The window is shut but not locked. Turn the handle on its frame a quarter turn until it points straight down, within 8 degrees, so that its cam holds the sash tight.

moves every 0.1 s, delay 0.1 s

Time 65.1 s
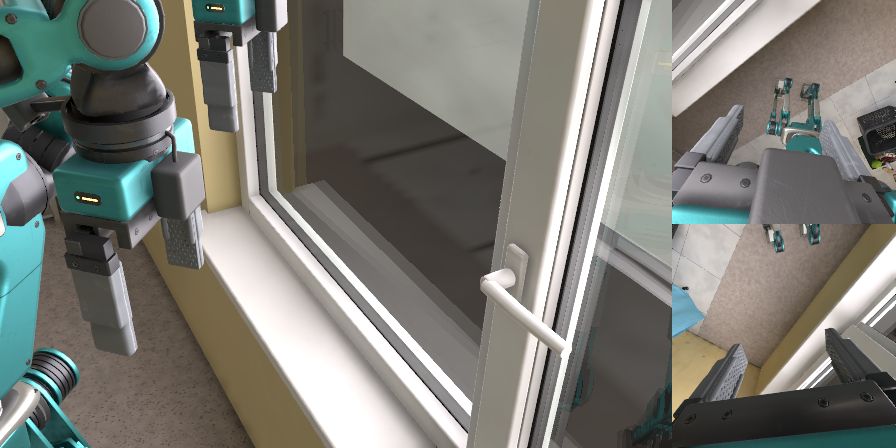C533 R465585358500600500530500595094e400547329 L476576427500600500470500404094e438545486

hold
R505504500502501498500
R512511500506503496500
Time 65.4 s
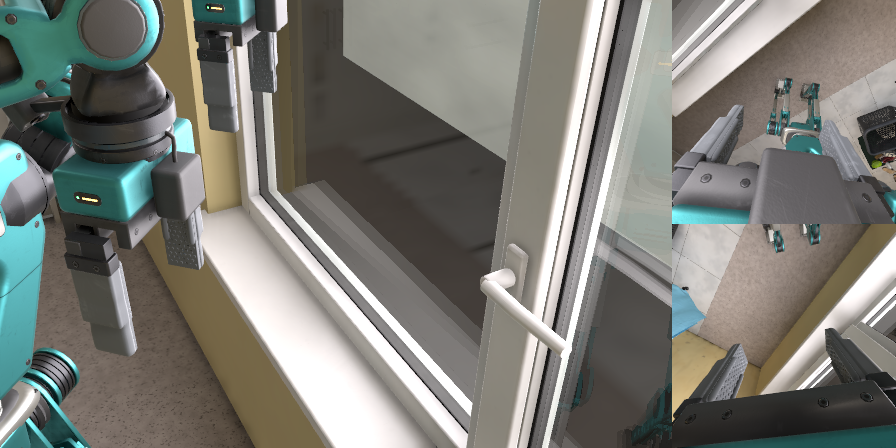C533 R466585358501600500530499595094e400547329 L476576427500600500470500404094e438545486

R520518501510504493500e507515479
R528522502513506491500
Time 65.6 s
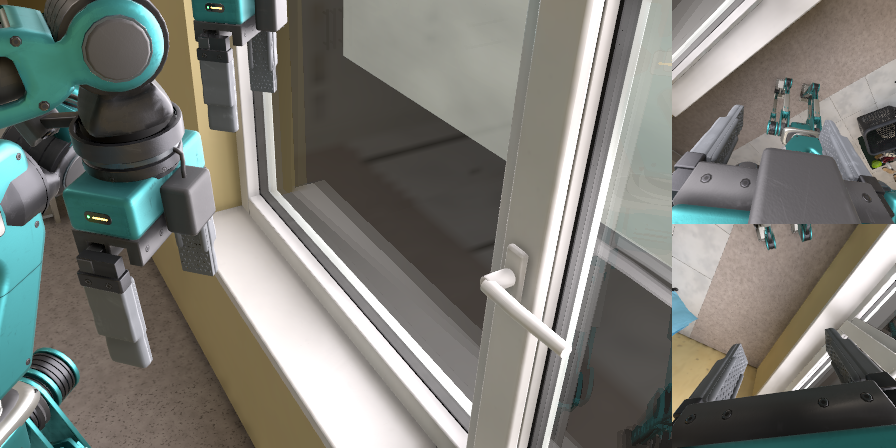C533 R469588358505600506533493594094e400548327 L476576427500600500470500404094e438545486

R532523504514507489500
R534522507514507489500
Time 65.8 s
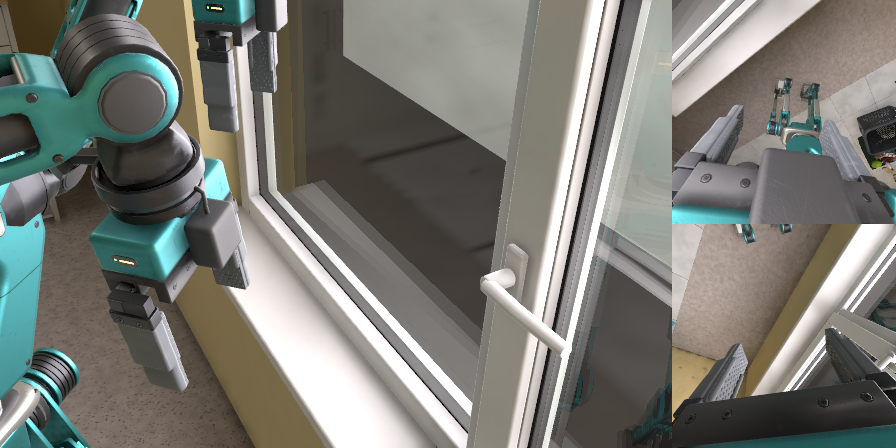C533 R476593359513598516536480591094e402552322 L476576427500600500470500404094e438545486

R534520509514506489500
R535519509514506489491
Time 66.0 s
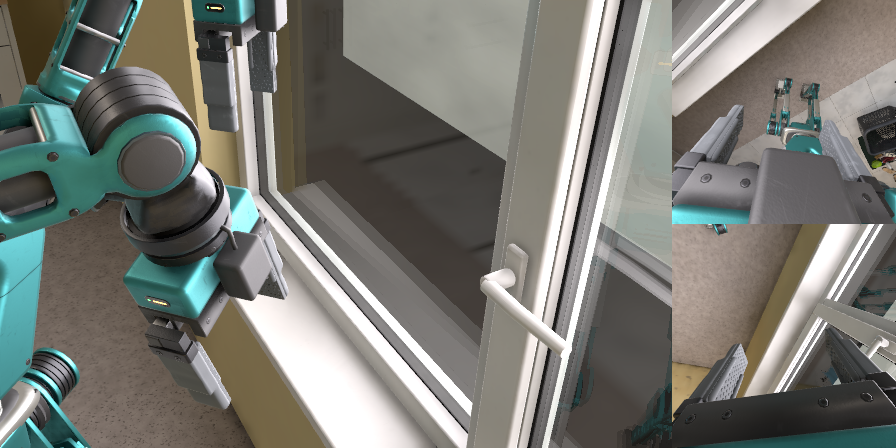C533 R483598360522594525539468587094e404556318 L476576427500600500470500404094e438545486

R535518510514507489500e509515490
R536517511515507489485e510515492
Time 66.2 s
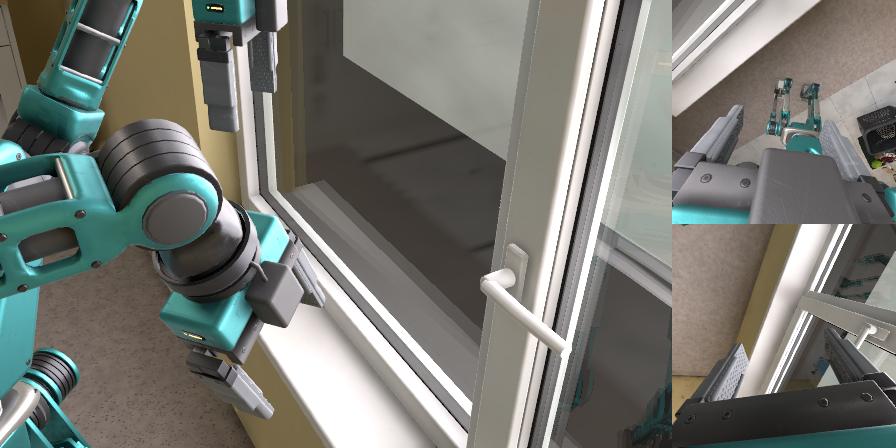C533 R491602362531589534539456581087e406560315 L476576427500600500470500404094e438545486

R536515511515507489500
R536514511514507489492
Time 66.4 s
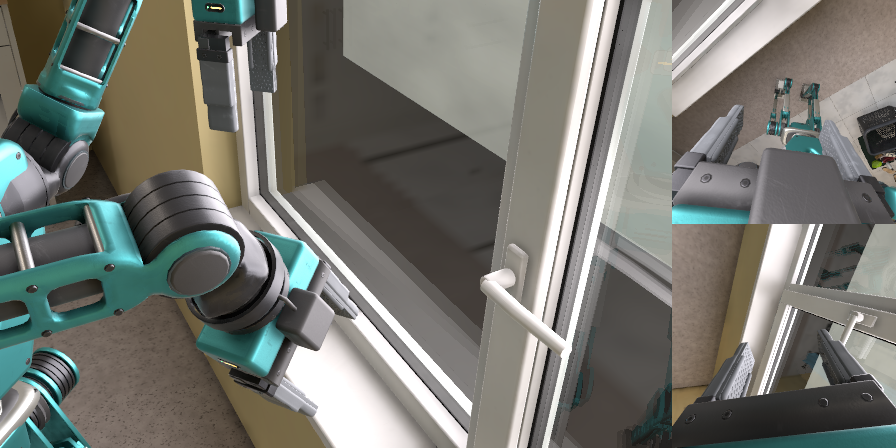C533 R499606365540582542539444573076e409563314 L476576427500600500470500404094e438545486

R536513512514507488500
R536513513514507488492
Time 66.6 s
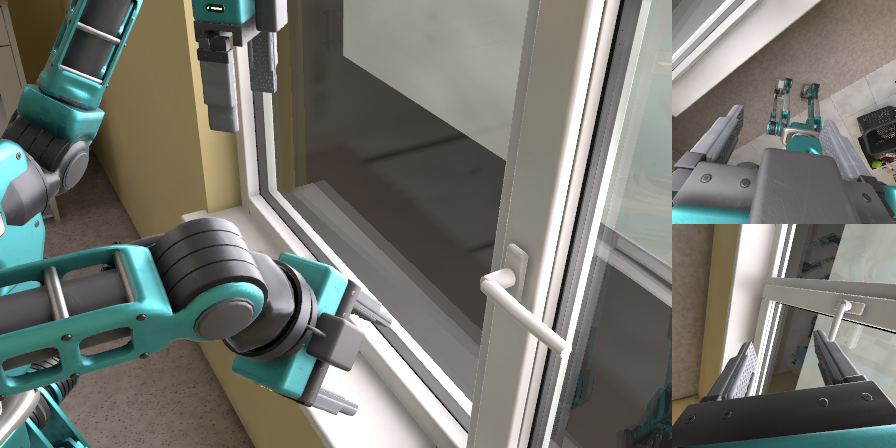C533 R507609367548573548538433564068e412567312 L476576427500600500470500404094e438545486

R536512514514507489500
R536510515515506489496
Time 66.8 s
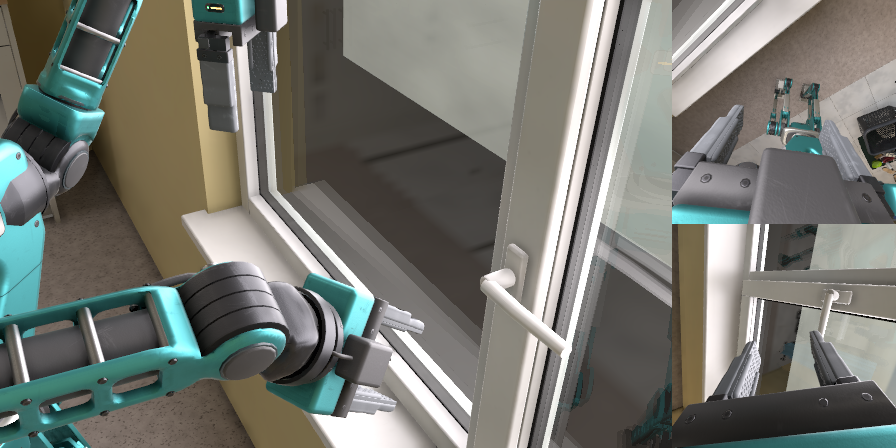C533 R515612370557563552535424554060e415572312 L476576427500600500470500404094e438545486

R536509515515506489500
R536509515514507489500
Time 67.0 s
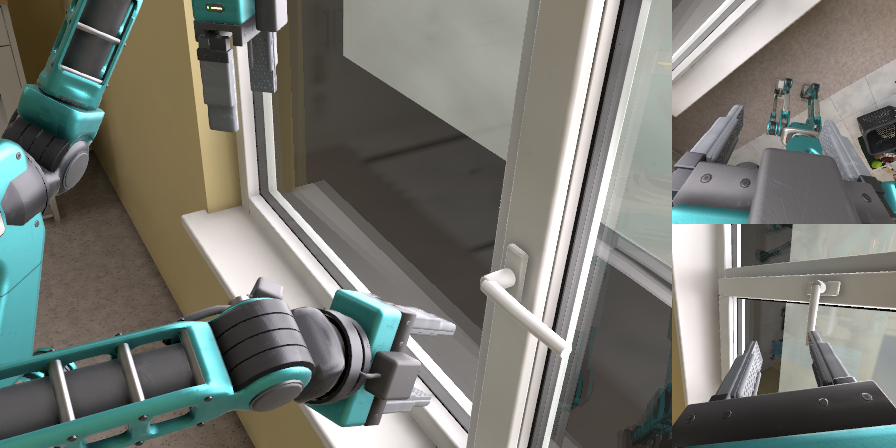C533 R523614373564552556531415544056e420578312 L476576427500600500470500404094e438545486

R536508516514507488500
R536506517514507488500
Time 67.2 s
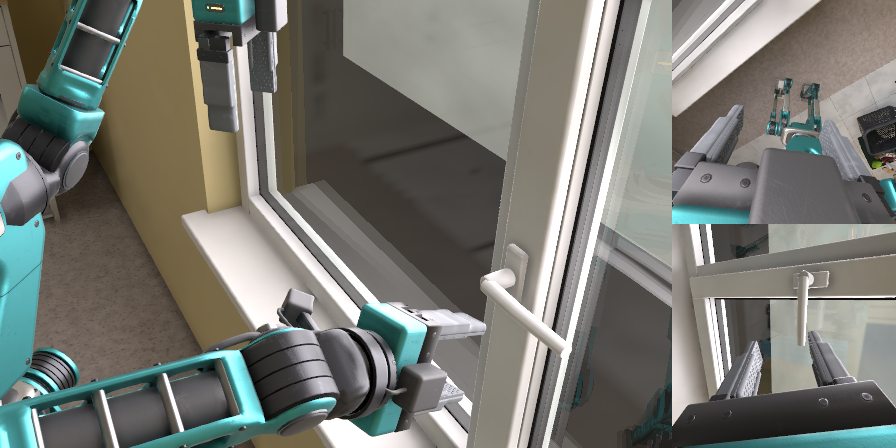C533 R531616377571541557526409533056e424584313 L476576427500600500470500404094e438545486

R536505517514507489500
R535504518514506489500
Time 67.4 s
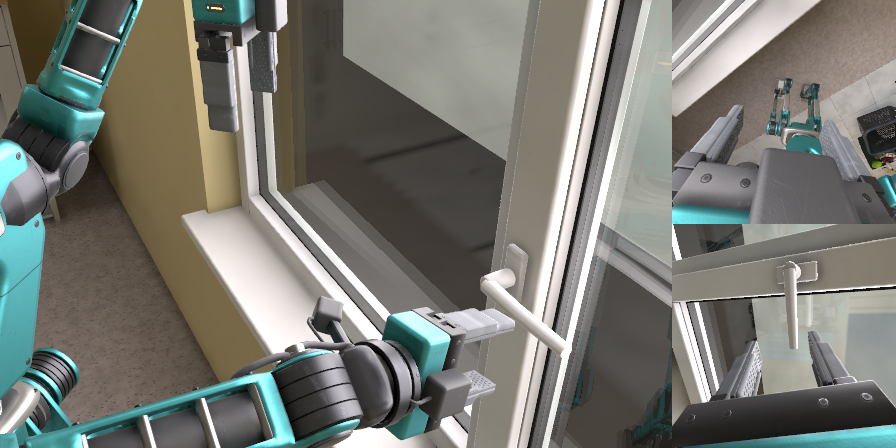C533 R539617380577528557519404521056e429592316 L476576427500600500470500404094e438545486

R533504517512506490500
R529503514509505493460
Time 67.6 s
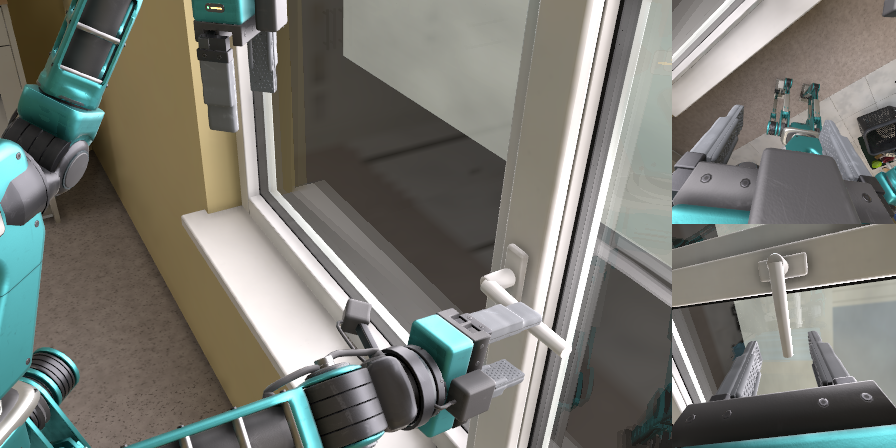C533 R547618384581516556512401511056e434603320 L476576427500600500470500404094e438545486

R522502513505502496460
R515502510501501499460
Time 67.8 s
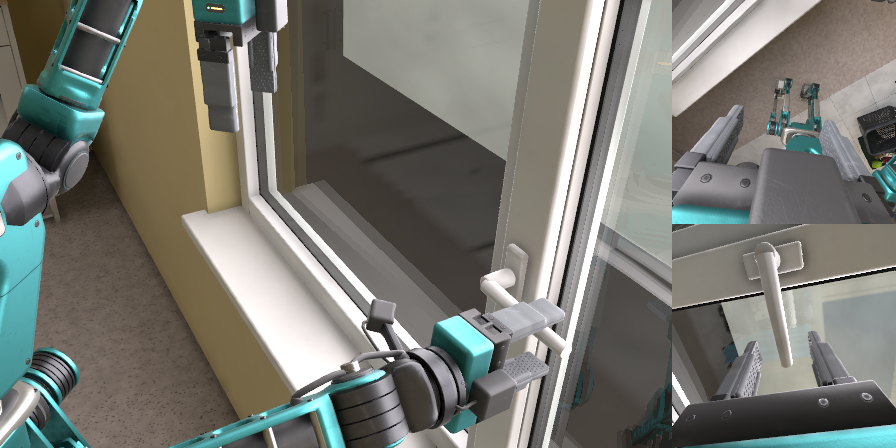C533 R552619387584509554508400505056e438611327 L476576427500600500470500404094e438545486

R509501506
R503500503500500500460
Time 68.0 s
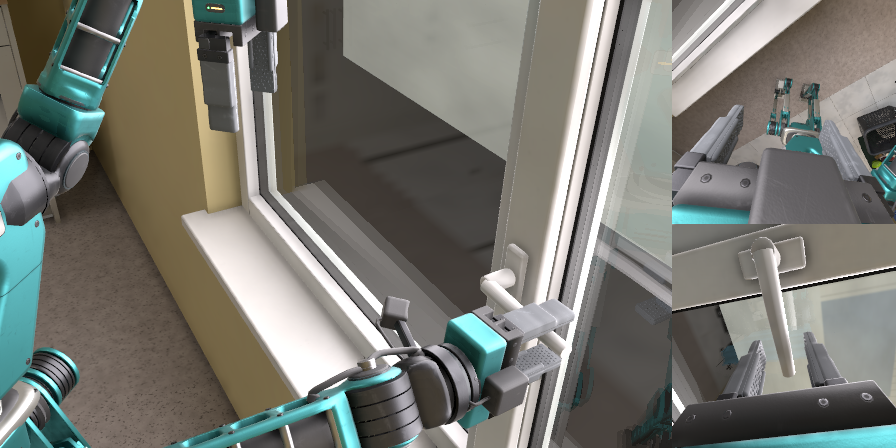C533 R555619389584509554508400504042e440615332 L476576427500600500470500404094e438545486

R500501501500500500462
hold
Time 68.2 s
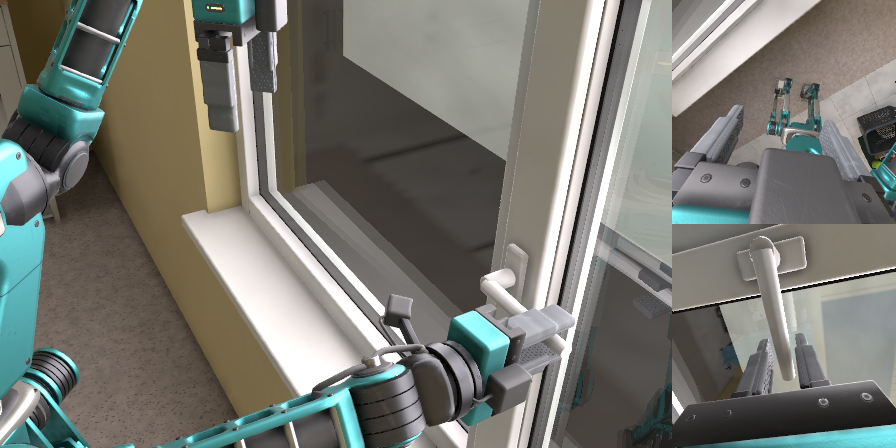C533 R556619389584509554508400504024e441615333 L476576427500600500470500404094e438545486

hold
R500500500
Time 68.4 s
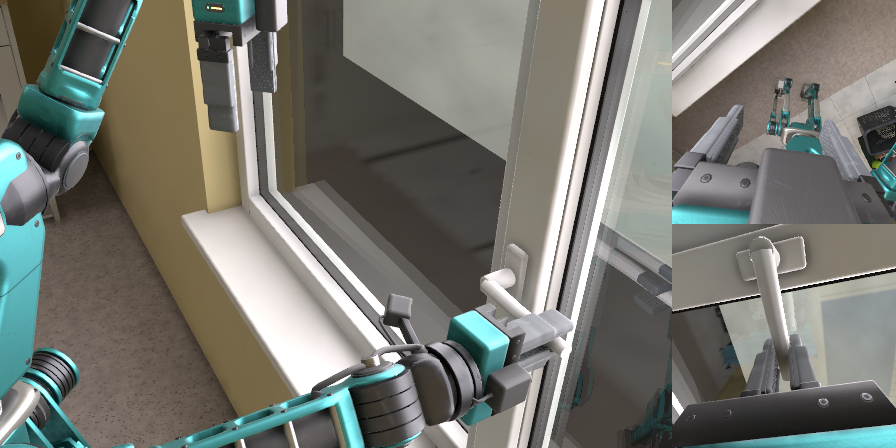C533 R556619389584509554508400504016e441615333 L476576427500600500470500404094e438545486

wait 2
R504505502504500502500
R507511505508500504500
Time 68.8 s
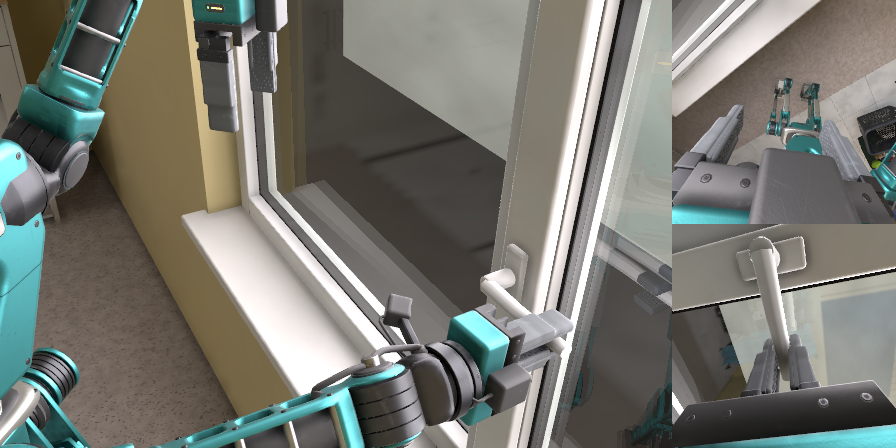C533 R556619389584509554508400504016e441615333 L476576427500600500470500404094e439545486

R507519506514500508500
R506528508519500512500
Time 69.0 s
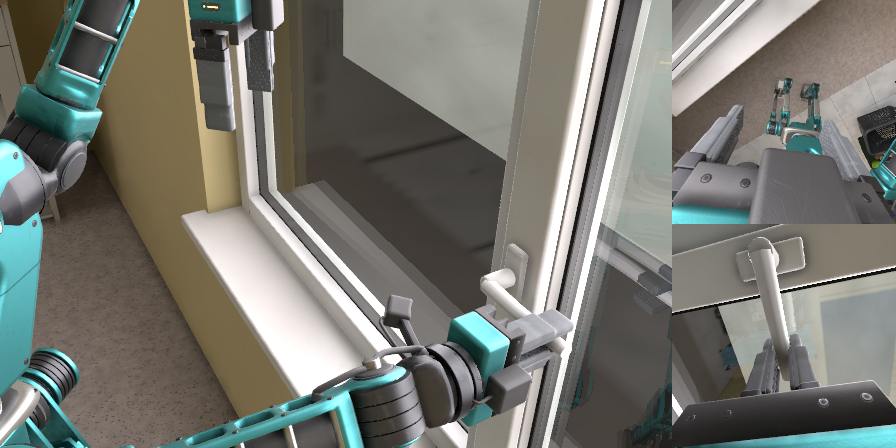C533 R556619389584507554507400502016e441617335 L475576427501600500470500404094e439545486

R504534511521500514500
R502534514520499514500
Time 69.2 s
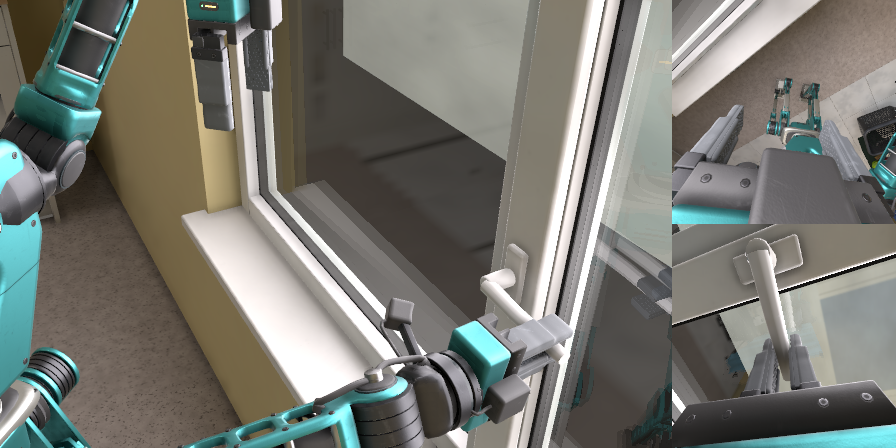C533 R556622389584505555513401490017e441621336 L475576427501600500470500404094e439545486

R501532516520499514500
R500530518519498513500
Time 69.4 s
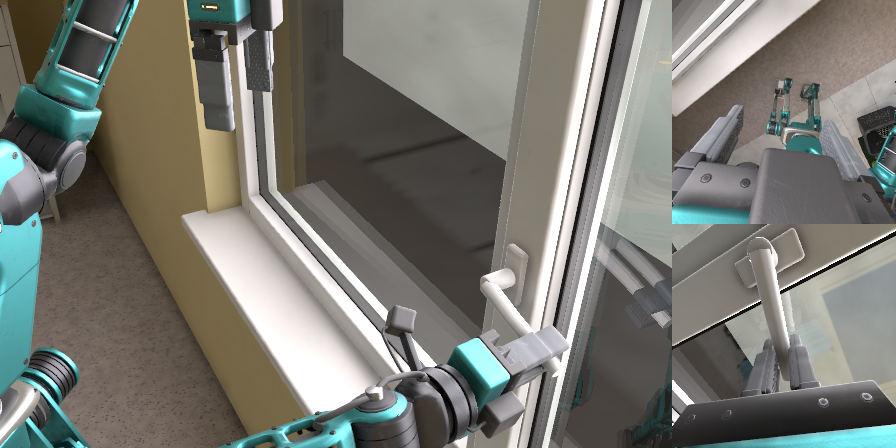C533 R555625390584504555518404479016e440625337 L475576427501600500470500404094e439545486

R499529520518498513500
R498527522518498513500
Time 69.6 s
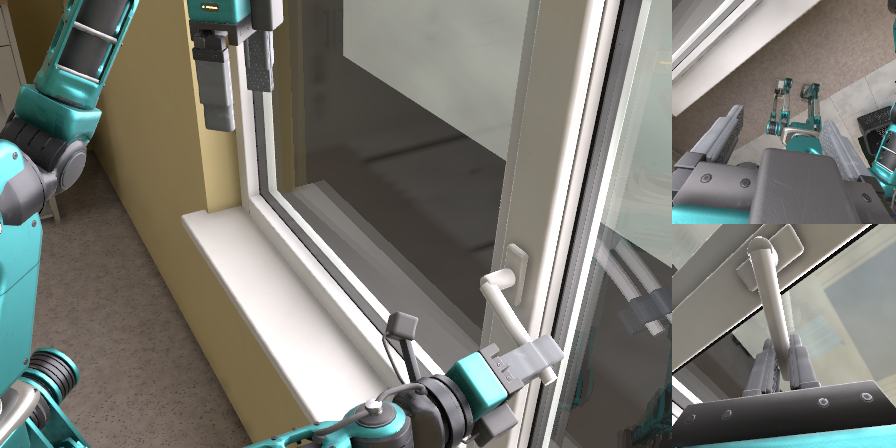C533 R555628391583502555524409466016e440629338 L475576427501600500470500404094e439545486

R497526523518498513500
R496524525518497513500
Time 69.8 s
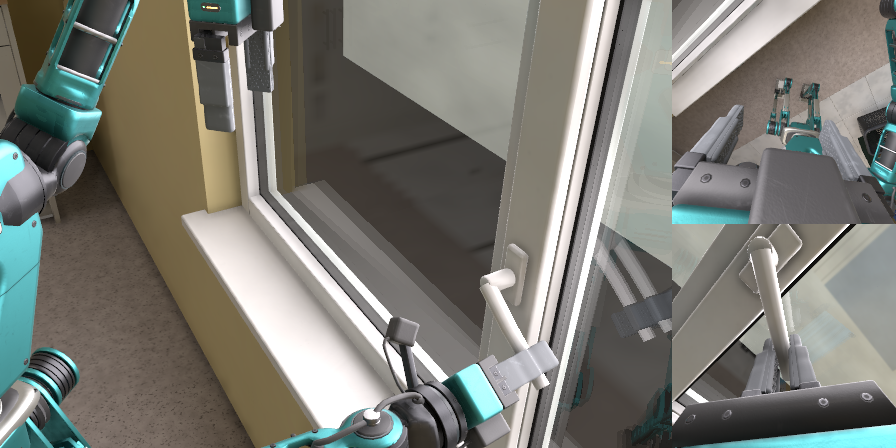C533 R554632393583499555531418452016e439632339 L476576427500600500470500404094e439545486

R495522526518497513500
R495521528519497513500
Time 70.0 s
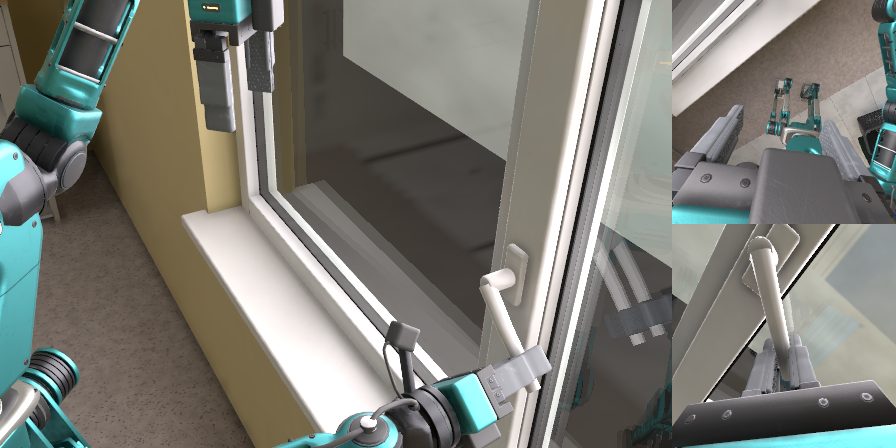C533 R553635395583498555537427442016e438635340 L476576427500600500470500404094e439545486

R494519529519497513500
R493517530519497512500
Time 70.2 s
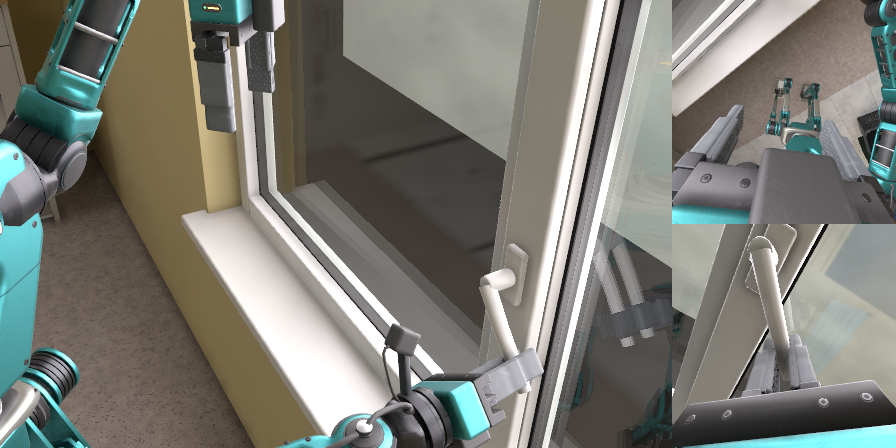C533 R552637397584496555541439433016e437638341 L476576427500600500470500404094e439545486

R493514531519496512500
R493512532518496512500
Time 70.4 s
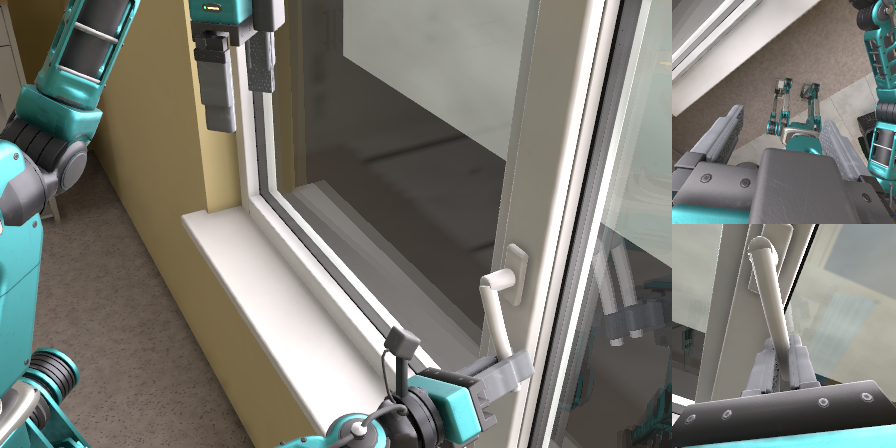C533 R550639399584495554545451425016e436641342 L476576427500600500470500404094e439545486

R492510533519496511500
R492508534519496511500
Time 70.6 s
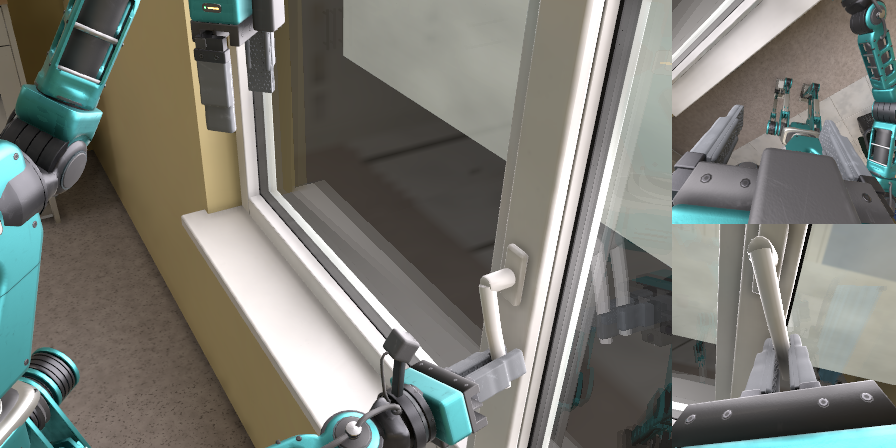C533 R549640402584494553548464420016e436643343 L476576427500600500470500404094e439545486

R491505534519496511500
R491503534519496511500
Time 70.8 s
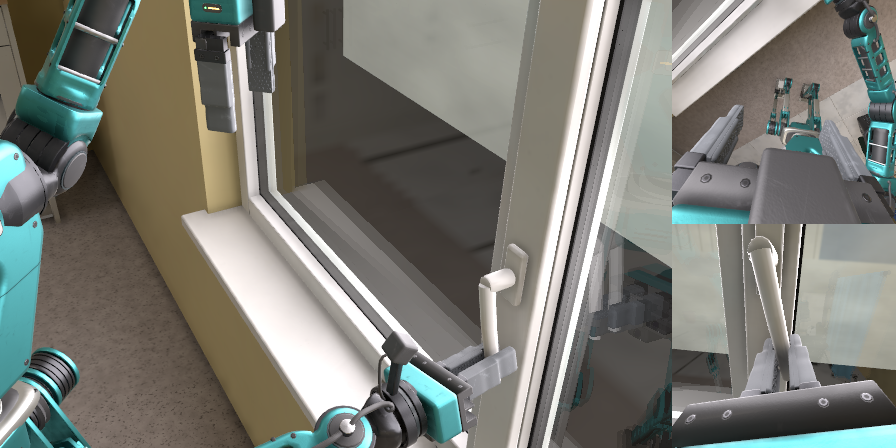C533 R547641405585493552550478416016e435646345 L476576427500600500470500404094e439545486

R492501533519496510500
R492499532517496509500
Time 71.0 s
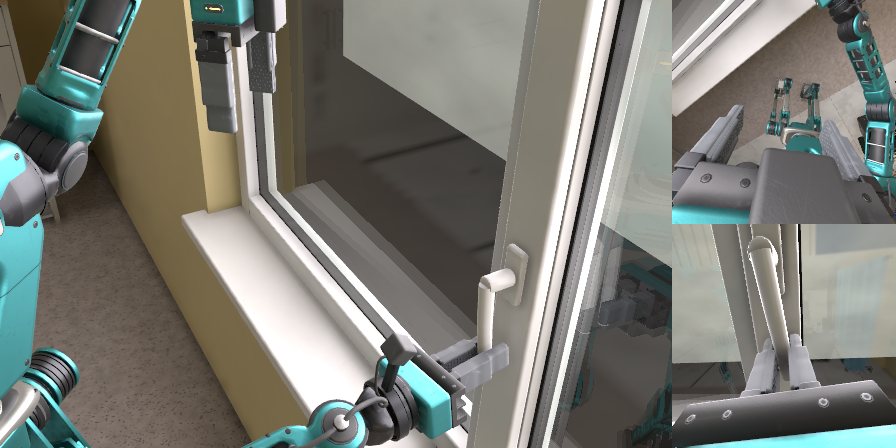C533 R546642408585492551551492414016e434648346 L476576427500600500470500404094e439545486

R495498527511496505500
R495499526
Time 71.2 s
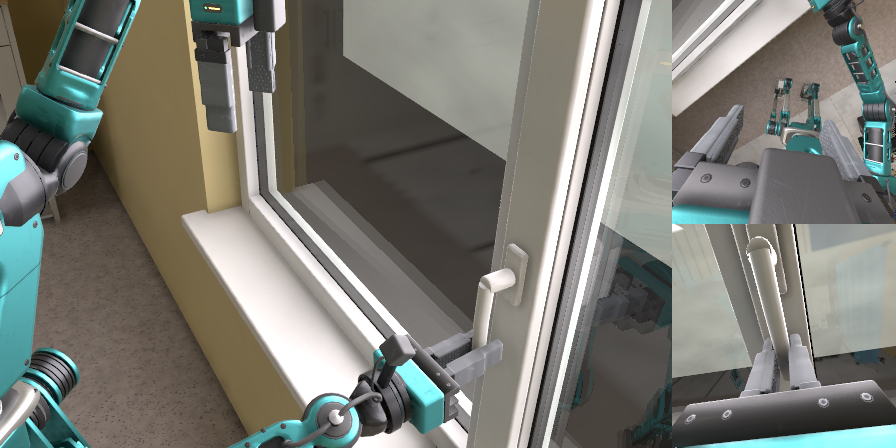C533 R545642410586491550550503414017e433650348 L476576427500600500470500404094e439545486

hold
hold
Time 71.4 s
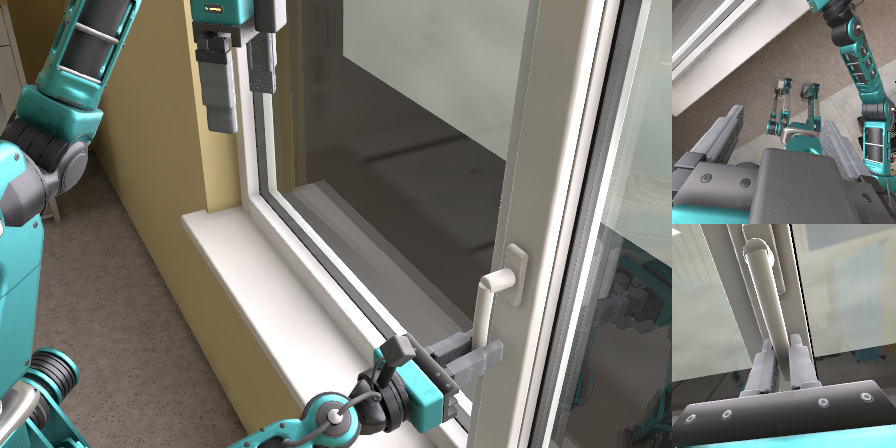C533 R545642410587491549550505413017e433650348 L476576426500600500470500404094e439545486

R497499514500494499539
R499500504495494497500
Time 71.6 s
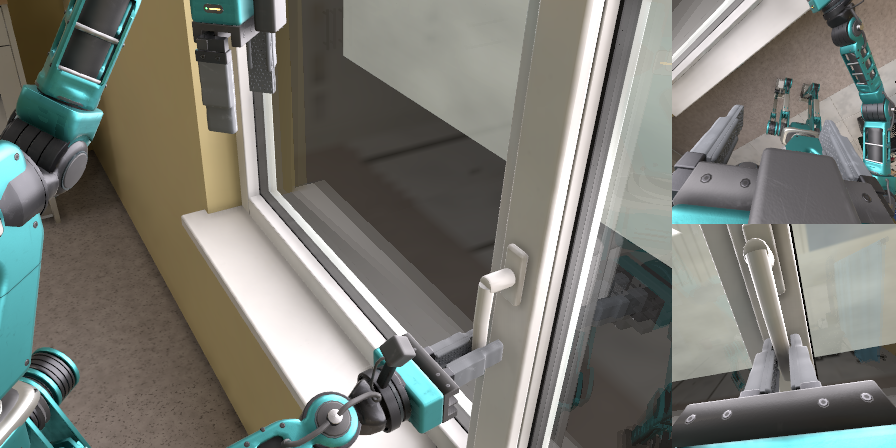C533 R545642409587491549550505413017e433650348 L476576426500600500470500404094e439545486

R499500501497496498500
R499500498
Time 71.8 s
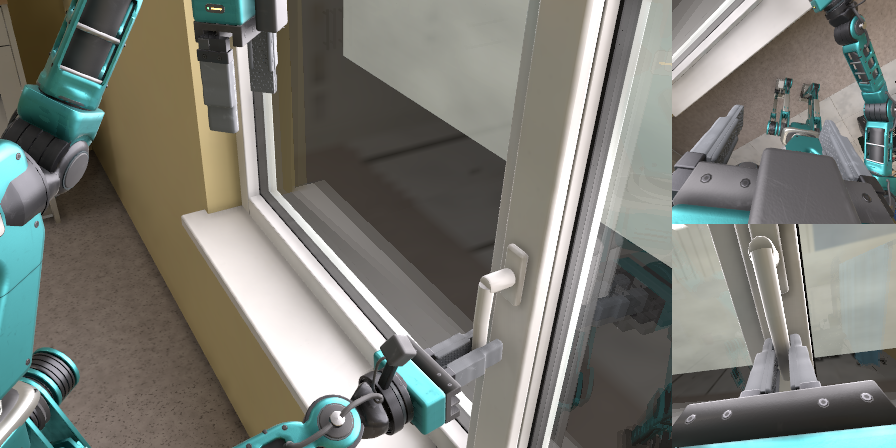C533 R545642410584492553553499415021e433648346 L476576427500600500470500404094e438545486

R491501492
R481502487500500500536
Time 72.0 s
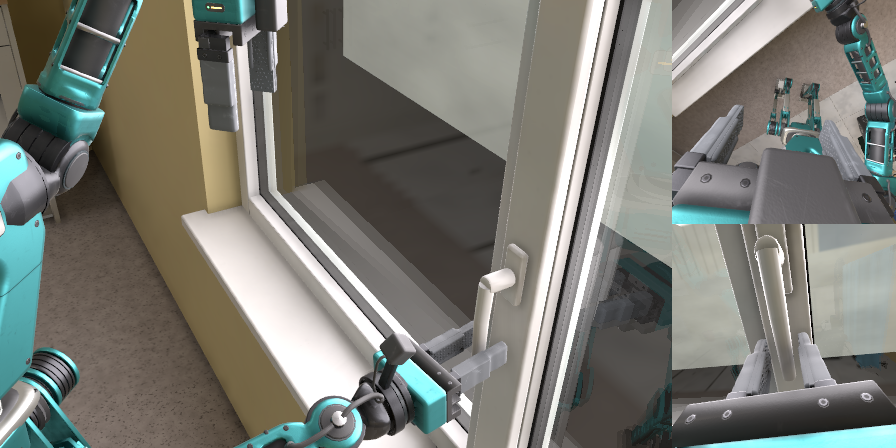C533 R545642410584491554554498416039e434648346 L476576427500600500470500404094e439545486

R470503481500500500500
R462504476501499500537
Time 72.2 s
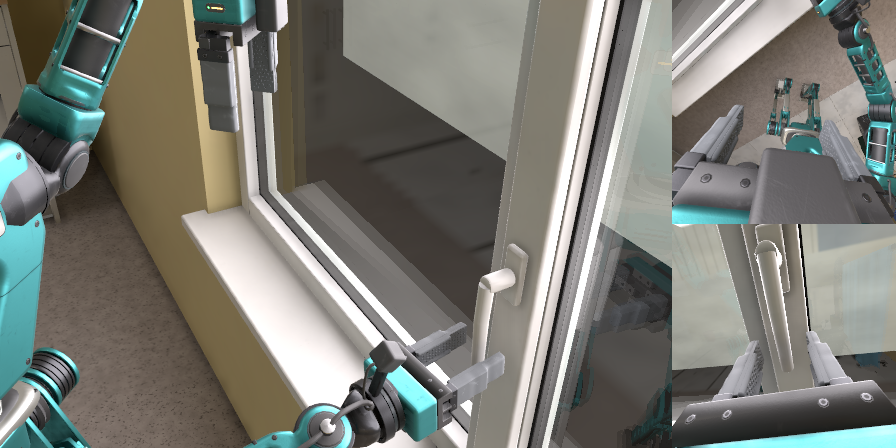C533 R541642407584492554554498416057e431650340 L476576427500600500470500404094e439545486

R460504474
R462504475500500500500e469513467
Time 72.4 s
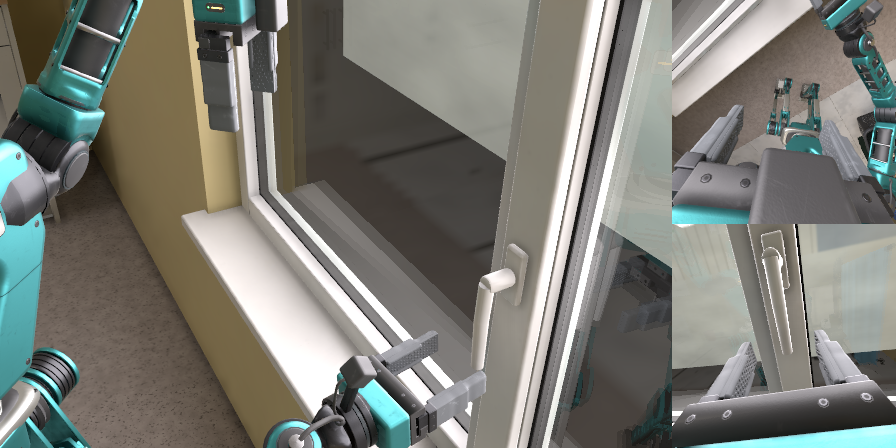C533 R532643402584491554554498416075e425653331 L476576427500600500470500404094e439545486

R469504480
R478502486
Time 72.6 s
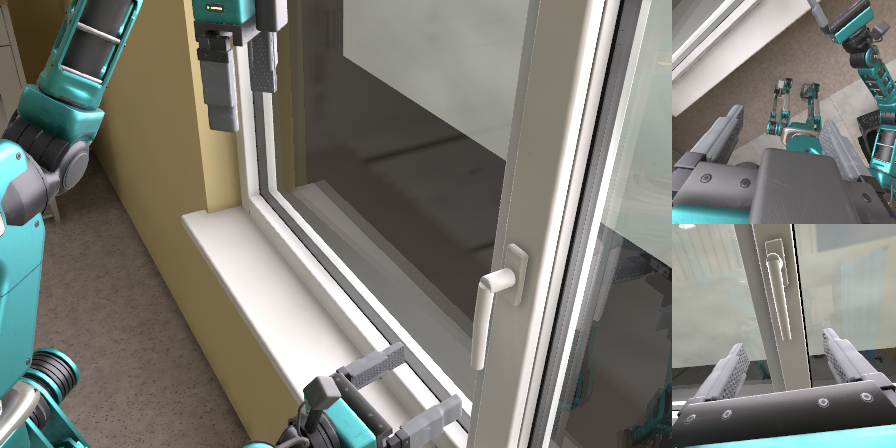C533 R524644396584492554554498416093e418656323 L476576427500600500470500404094e439545486

R489500493
hold
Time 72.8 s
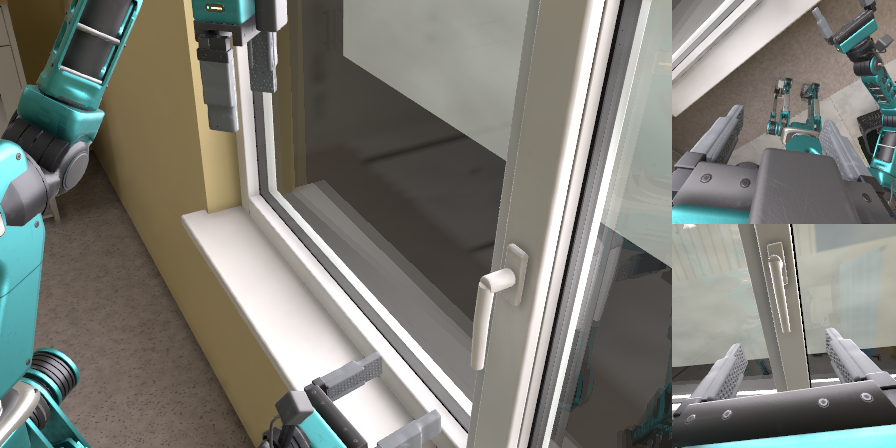C533 R518644393584492554554498416094e414657319 L476576427500600500470500404094e439545486

hold
hold
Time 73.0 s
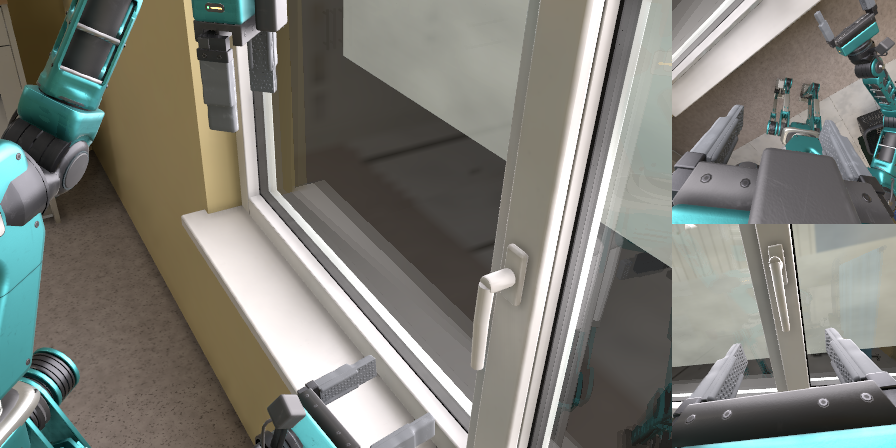C533 R518644392584491554554498416094e413657319 L476576427500600500470500404094e439545486

R500500500
hold
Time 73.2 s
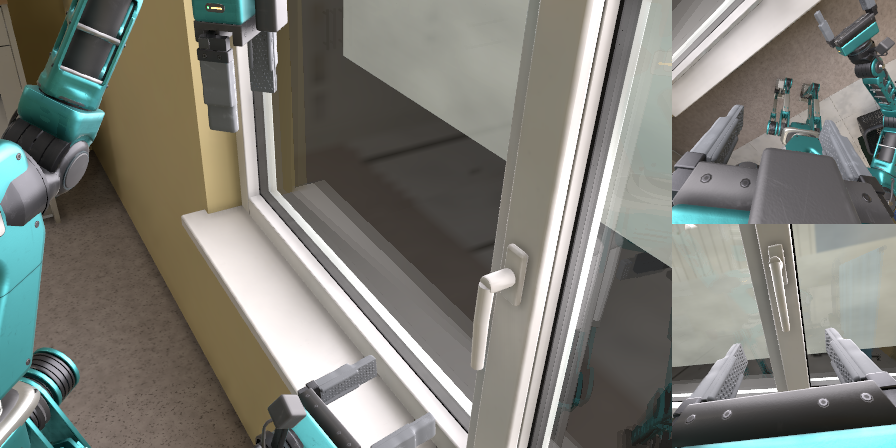C533 R518644392584491554554498416094e413657319 L476576427500600500470500404094e439545486

hold
hold
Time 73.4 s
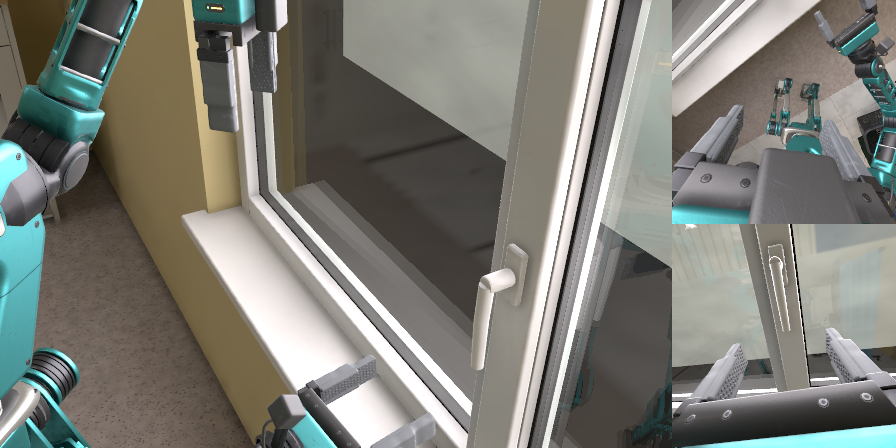C533 R518644392584491554554498416094e413657319 L476576427500600500470500404094e439545486

hold
hold
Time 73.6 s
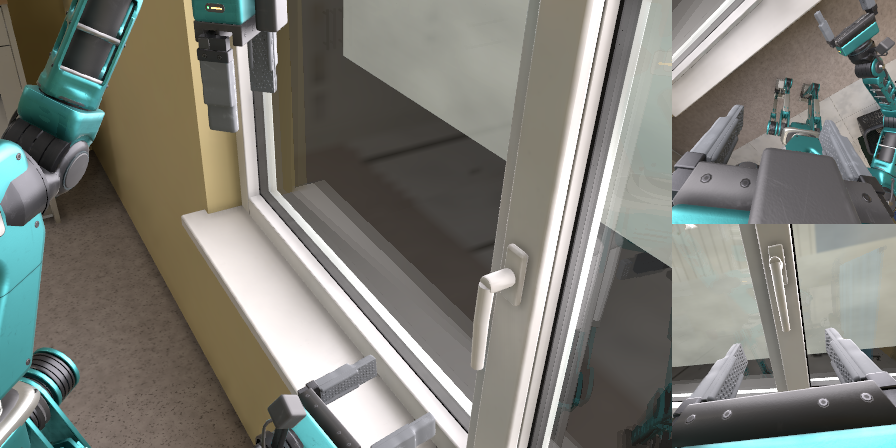C533 R518644392584491554554498416094e413657319 L476576427500600500470500404094e439545486

done
